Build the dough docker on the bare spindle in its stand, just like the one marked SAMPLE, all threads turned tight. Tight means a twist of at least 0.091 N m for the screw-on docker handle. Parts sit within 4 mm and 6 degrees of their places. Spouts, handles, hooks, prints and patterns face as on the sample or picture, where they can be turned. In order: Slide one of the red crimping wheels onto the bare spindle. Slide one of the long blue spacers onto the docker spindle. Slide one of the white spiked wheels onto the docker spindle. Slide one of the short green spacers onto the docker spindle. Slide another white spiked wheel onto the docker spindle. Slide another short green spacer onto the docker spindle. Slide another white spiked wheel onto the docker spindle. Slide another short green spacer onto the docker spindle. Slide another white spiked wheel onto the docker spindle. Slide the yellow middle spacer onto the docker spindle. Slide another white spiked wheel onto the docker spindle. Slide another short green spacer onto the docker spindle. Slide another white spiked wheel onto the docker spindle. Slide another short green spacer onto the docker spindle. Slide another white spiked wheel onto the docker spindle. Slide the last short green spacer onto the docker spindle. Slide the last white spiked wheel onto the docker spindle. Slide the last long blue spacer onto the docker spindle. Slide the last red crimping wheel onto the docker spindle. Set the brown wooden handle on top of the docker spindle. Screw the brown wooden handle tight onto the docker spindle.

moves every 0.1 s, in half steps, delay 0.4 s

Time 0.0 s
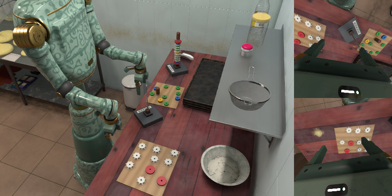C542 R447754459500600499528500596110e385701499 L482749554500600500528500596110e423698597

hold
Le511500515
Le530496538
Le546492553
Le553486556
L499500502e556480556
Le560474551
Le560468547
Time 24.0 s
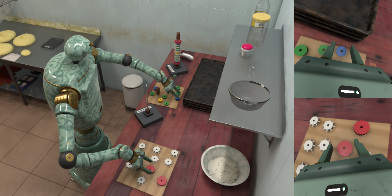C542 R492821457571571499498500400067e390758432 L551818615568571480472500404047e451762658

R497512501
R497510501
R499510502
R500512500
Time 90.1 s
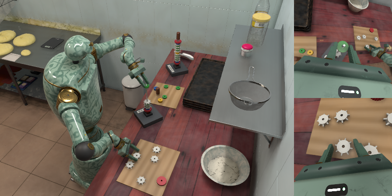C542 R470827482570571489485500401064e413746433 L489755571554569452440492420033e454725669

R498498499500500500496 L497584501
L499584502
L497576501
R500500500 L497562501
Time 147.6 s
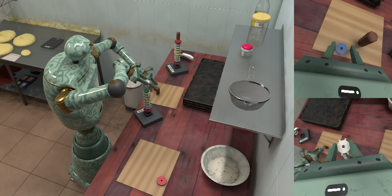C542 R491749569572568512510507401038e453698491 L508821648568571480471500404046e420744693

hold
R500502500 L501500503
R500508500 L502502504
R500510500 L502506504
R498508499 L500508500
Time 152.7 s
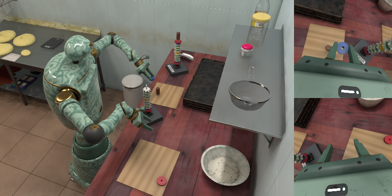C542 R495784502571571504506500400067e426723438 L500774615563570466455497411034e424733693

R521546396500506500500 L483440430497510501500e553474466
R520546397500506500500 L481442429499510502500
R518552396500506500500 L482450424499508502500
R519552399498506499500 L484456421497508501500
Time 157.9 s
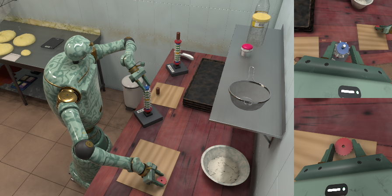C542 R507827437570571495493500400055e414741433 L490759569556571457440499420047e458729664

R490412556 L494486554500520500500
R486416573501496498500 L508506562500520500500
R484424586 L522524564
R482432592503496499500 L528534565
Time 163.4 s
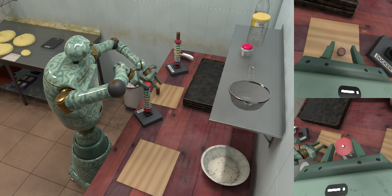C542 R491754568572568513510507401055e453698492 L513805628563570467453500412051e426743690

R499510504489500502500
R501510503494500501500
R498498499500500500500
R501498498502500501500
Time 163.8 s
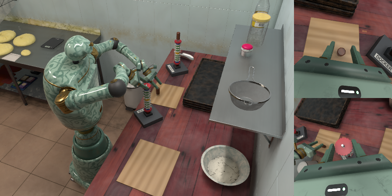C542 R491757568571570509510502401055e454698495 L513805628563570467453500412051e426743690

hold
R500500500
hold
hold
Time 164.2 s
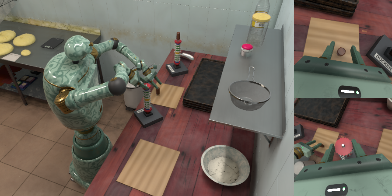C542 R490757569571570508510500401055e453698496 L513805628563570467453500412051e426743690

R500500500499500502513 L500506500
L498516499
L498528499
L497538501
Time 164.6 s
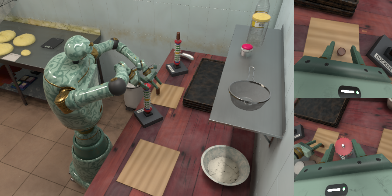C542 R491757569570571508510501401055e454698496 L513805628563570467453500412051e426743690

L499542502
L498540499
L500536500
L497532501
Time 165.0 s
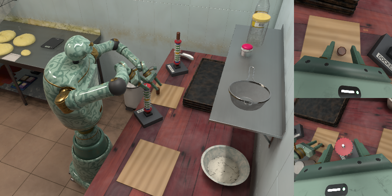C542 R491757569570571507510500401068e454698496 L513810628563570467453500412051e427746689

L498522499
L499514502
hold
L498500499
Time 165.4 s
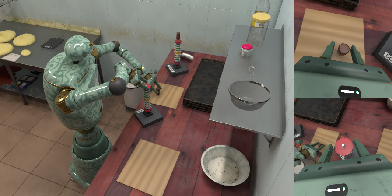C542 R491757569570571507510500401068e454698496 L514818628563570466453500412051e427749688

hold
L498498499500500500476
hold
L500500500
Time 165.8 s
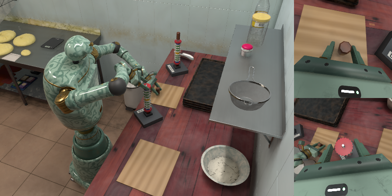C542 R491757569570571507510500401068e454698496 L513820628563570467453500412051e428750687

hold
hold
L500500500500500500496
hold
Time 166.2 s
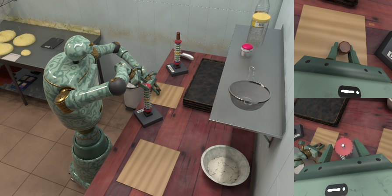C542 R491757569570571507510500401068e454698496 L513820628563571467453500412030e428750687

hold
R486486495 L500482500
R472476488499500504500 L499460497
R457474470498500513500 L496430492
R445482452496500524500 L490412483500502500500
R446496438494500533500 L485400473500504500500
R451510434495500538500 L480398462500504500500
R453518431497500539500 L474398453500506500500
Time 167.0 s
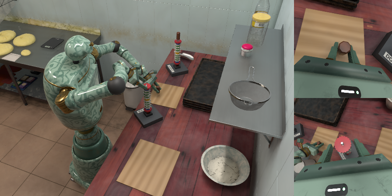C542 R486754566567574507510500401068e452694493 L513813628563571467453500412030e427747689

R454520429494500540500 L470402445500506500500
R454520429494500540500 L468402441500506500500
R454520429494502540500 L468404441500506500500
R454520429494500540500 L469404442500508500500
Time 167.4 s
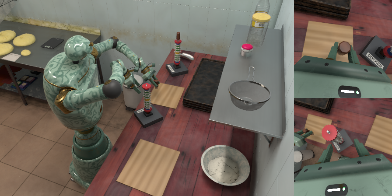C542 R476754555550586505511500401068e449692484 L510795622562571465451500413030e426741691

R456520433495500538500 L469404442500508500500
R463516445496500531500 L468404441498506499500
R470512455495500525500 L468404441497506501500
R478510468496500519500 L468406444499506502500
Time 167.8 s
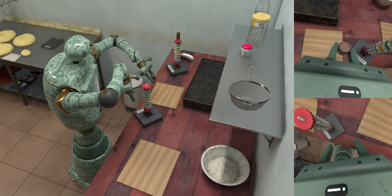C542 R467758541525597503510500401068e445695470 L503775611560571463447501415030e428736691

R486506478498494513489 L471412443500506500500
R492502490498456506500 L474430446500506500500
R497500498499414502500 L480448452500504500500
R499500502500390500500 L489472463500502500500
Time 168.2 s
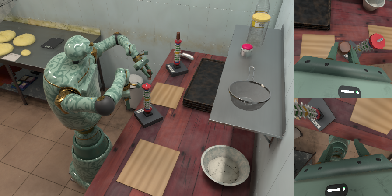C542 R460761530504600500511500401068e441698461 L496755599559570460443500418030e435731687

R500500500500394500500 L495490472
R500500500500432500500
R499500502498472499500
hold
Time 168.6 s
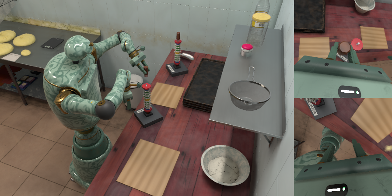C542 R458762528500600500549500413057e442702459 L491742588557571458441500420030e444724680

hold
L501498481e513488485
L500498461
L502496438
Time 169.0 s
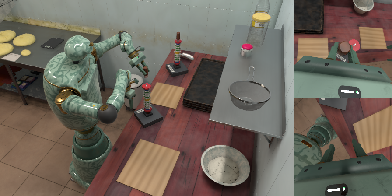C542 R458762528500600500580500440057e443708458 L491742586557571458440500420030e447723677

L501496428
L502494433
R498498499 L501498450
L499504473
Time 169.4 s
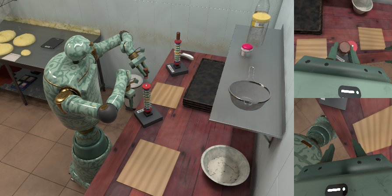C542 R458762528500600500580500440057e443708459 L491742579557571458440500420030e452721671

L497508491
L497506501
L499502502
hold
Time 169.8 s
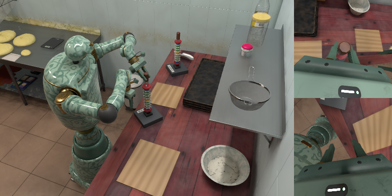C542 R458762528500600500580500440057e443708459 L492741568557571458440500420030e458719662

hold
hold
L498502503492500502500
L499504504485502504500
L499504504
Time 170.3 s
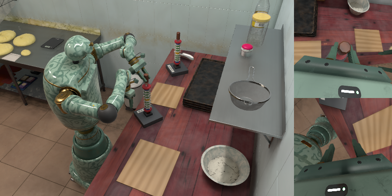C542 R458762528500600500580500440057e443708459 L492743568557570458440500420030e459720661

L499504502
L498504499
L498504499
L498504499507500497500
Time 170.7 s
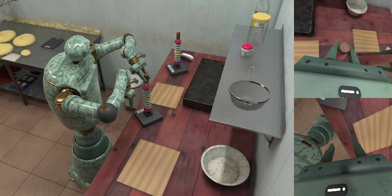C542 R458762528500600500580500440057e443708459 L492743568555569453440494420030e458723664

L498504496512500496500
L498504496511498498500
L498504499
L497506501501500498500
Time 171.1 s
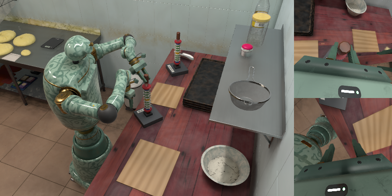C542 R458762528500600500580500440057e443708459 L492745568555569453440494420030e457724665

L499506502
L500498500500500500500
hold
hold
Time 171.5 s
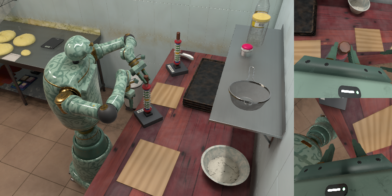C542 R458762528500600500580500440057e443708459 L491746568557570458440500420030e459722662

hold
hold
hold
L500500500500500500520
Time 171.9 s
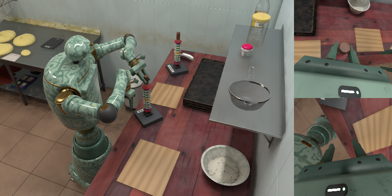C542 R458762528500600500580500440057e443708459 L492746568557571458440500420030e459722662

hold
hold
hold
hold
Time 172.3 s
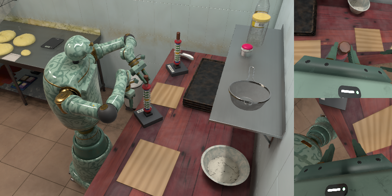C542 R458762528500600500580500440057e443708459 L492746568557571458440500420030e459722662

hold
L486494510
L471488521500502500500
L458474536500506500500
L454462549500510500500
L472450561500512500500
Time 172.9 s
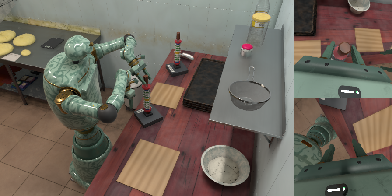C542 R458762528500600500580500440057e443708459 L491745568557571458440500420050e459722662

L499448572500514500500
L519466586
L526490596500498500500
L525508600500492500500
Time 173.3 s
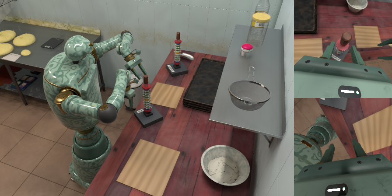C542 R458762528500600500580500440057e443708459 L483740576555570455436500423050e454719669

L521514600502492501500
L517516602502492501500
L514516602500492500500
L511516600500494500500
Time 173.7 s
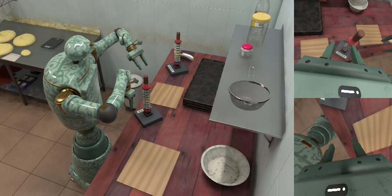C542 R458762528500600500580500440057e443708458 L487734594554570453434500425050e440720684

L509514596500496500500
L509510582500496500500
L506508565
L504506544
